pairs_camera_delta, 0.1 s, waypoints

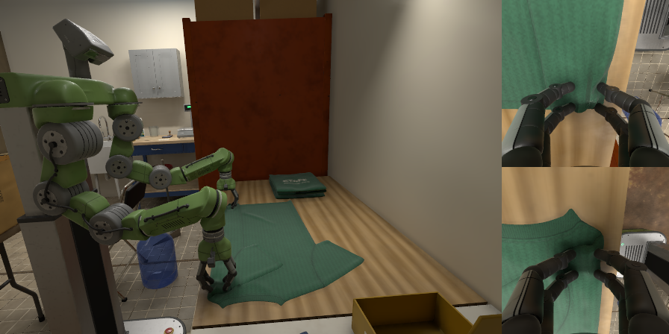R -96 341 763, 5 97 25, -100 6 -4, 26, tips 19 -21 147, 18 21 147, -18 21 147, -18 -19 146. L -117 196 1326, 5 97 25, -100 6 -4, 32, tips 18 24 147, 18 -23 146, -18 -23 146, -18 23 146. Base. Camera 533, -5 -97 -25

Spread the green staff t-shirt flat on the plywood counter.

R: position x=+2 y=+2 z=+1 rotation rx=+0.2 ry=+0.1 rz=-0.1 grip=+11 thumb thumb_x=-1 thumb_y=-6 thumb_z=+0 index index_x=+0 index_y=+7 index_z=+0 middle middle_x=+0 middle_y=+7 middle_z=+0 ring ring_x=+0 ring_y=-11 ring_z=+1 | L: position x=+2 y=+0 z=+0 rotation rx=-0.1 ry=+0.0 rz=+0.0 grip=+10 thumb thumb_x=+0 thumb_y=+4 thumb_z=+0 index index_x=+0 index_y=-9 index_z=+0 middle middle_x=+0 middle_y=-9 middle_z=+0 ring ring_x=+0 ring_y=+10 ring_z=+0
